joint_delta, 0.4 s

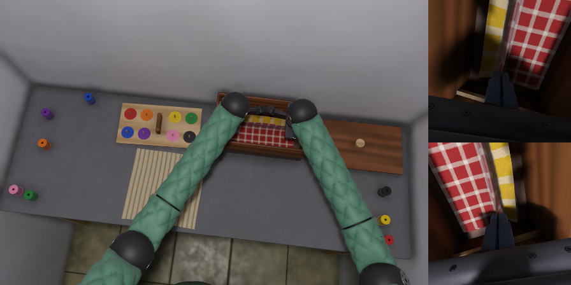R joints 24 34 -30 84 35 -82 -60, 804 -375 63, 17 -2 -99, 98 -14 17, 2. L joints 32 -12 -34 61 4 -85 -63, 830 -182 61, 16 -2 -99, -98 14 -17, 2. Torso joints 938. Camera 363 -103 1288, 30 -1 -95, -2 -100 1

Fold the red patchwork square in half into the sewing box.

R489494497485461574503498 L494506487483478580508503
